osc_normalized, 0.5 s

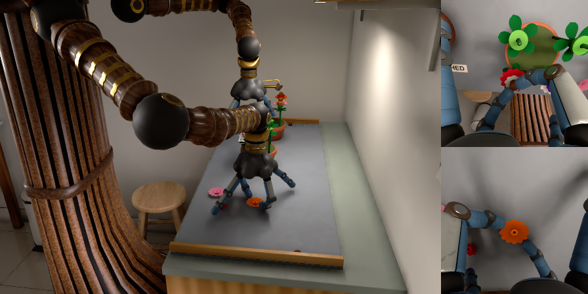R 568 -140 859, 0 0 -100, 62 -78 0, 49, tips 0 -34 165, 145 0 158, 0 34 164, -146 0 158. L 522 185 995, 0 0 -100, 75 -67 0, 11, tips 0 15 163, 134 0 167, 0 -16 163, -132 0 168. Base. Camera 631 -1174 1511, -15 90 -41, 99 15 -3

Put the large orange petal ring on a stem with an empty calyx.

[0.001, -0.001, -0.007, 0.000, 0.000, 0.000, 0.69, 0.000, 0.000, 0.000, 0.000, 0.000, 0.000, 0.000, -0.019, -0.007, 0.000, 0.000, 0.000, -0.002, -0.001, 0.023, 0.000, 0.000, 0.000, 0.71, 0.000, 0.062, 0.001, 0.030, 0.000, -0.021, 0.000, -0.062, 0.001, -0.032, 0.000, -0.022, 0.000, 0.000, 0.000]
